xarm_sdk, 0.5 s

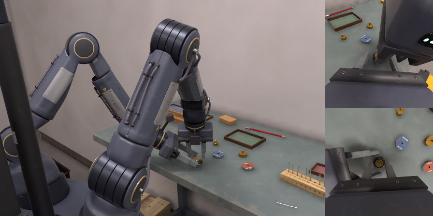R 464 -167 41, 18 11 -98, 51 -86 0, 35. L 461 -158 26, 44 -70 -56, -85 -53 0, 60. Camera -426 -731 628, 74 57 -36, 59 -80 -8
right.set_servo_cartesian([464.0, -167.5, 40.6, -179.7, -11.9, 30.4])
right.set_gripper_position(268)
left.set_servo_cartesian([460.6, -158.3, 25.8, 179.8, -56.0, -57.6])
left.set_gripper_position(464)

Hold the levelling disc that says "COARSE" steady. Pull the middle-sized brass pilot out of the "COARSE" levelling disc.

right.set_servo_cartesian([465.0, -166.2, 29.2, -179.8, -12.1, 30.4])
left.set_servo_cartesian([462.4, -162.1, 17.5, 179.8, -56.1, -57.6])
